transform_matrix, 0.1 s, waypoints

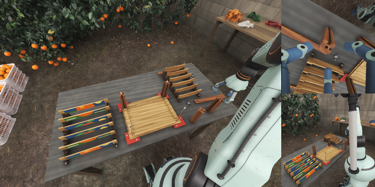R 263 -412 197, 0 0 -100, 7 100 0, 68, tips 0 -42 147, 36 21 147, -36 21 146. Base. Head -18 52. Camera 44 186 721, 59 -20 -79, -32 -95 0
matrix: -0.998 0.070 0.002 0.263 0.070 0.998 0.002 -0.412 -0.002 0.002 -1.000 0.197; gripper: 0.068; thumb: 0.000 -0.042 0.147; index: 0.036 0.021 0.147; middle: -0.036 0.021 0.146
base: 0.000 0.000 0.000
head: -0.322 0.905

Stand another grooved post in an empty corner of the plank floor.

matrix: -0.998 0.060 0.004 0.263 0.060 0.998 0.003 -0.412 -0.004 0.003 -1.000 0.195; gripper: 0.061; thumb: 0.000 -0.036 0.147; index: 0.031 0.018 0.147; middle: -0.031 0.018 0.146
base: 0.000 -0.001 0.000
head: -0.307 0.903
